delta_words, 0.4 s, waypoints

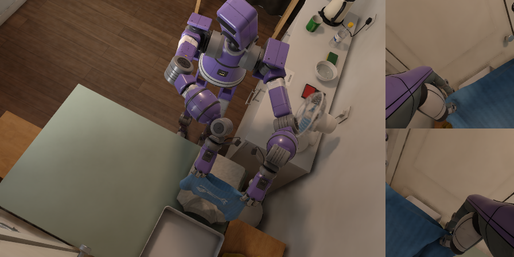R 233 1190 325, -8 98 -17, -42 -19 -89, 1, tips 19 32 124, 22 49 125, 4 47 125, -13 47 122. L 411 1191 240, -8 98 -17, 42 19 89, 1, tips 17 -44 122, 26 -59 126, 4 -59 127, -13 -52 122. Base. Camera 2426, 15 91 40, 99 -16 0

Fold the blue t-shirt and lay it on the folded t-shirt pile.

R left 15 down 2 near 35 tipnear 8 tipleft 4 close 1t500534485i496478488m502489494r500500500 L left 16 down 1 near 35 tipnear 8 tipleft 4 close 1t502474486i494520491m501513493r500501500 B500500500
